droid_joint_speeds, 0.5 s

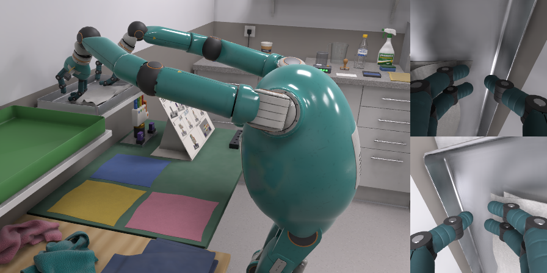R joints 106 38 -66 53 -102 68 43, 737 -91 367, 59 18 -79, -81 10 -58, 15, tips 0 -15 145, 12 19 149, -12 14 147. L joints 107 33 -62 39 -100 73 34, 746 114 364, 51 -16 -84, 86 13 50, 15, tips 0 15 145, 12 -19 148, -12 -14 146. Torso joints 469. Base. Camera -131 1350 776, 27 -89 -36, -95 -31 3

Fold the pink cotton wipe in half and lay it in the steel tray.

[0.22, 0.03, -0.03, 0.14, 0.05, 0.39, 0.07, 0.79, 0.000, -0.005, 0.000, 0.000, -0.007, -0.003, 0.000, 0.005, 0.000, 0.13, 0.22, -0.06, 0.51, -0.03, 0.33, 0.26, 0.79, 0.000, 0.005, 0.001, 0.000, 0.008, -0.002, 0.000, -0.005, 0.000, 0.000, 0.000, 0.000, 0.000]
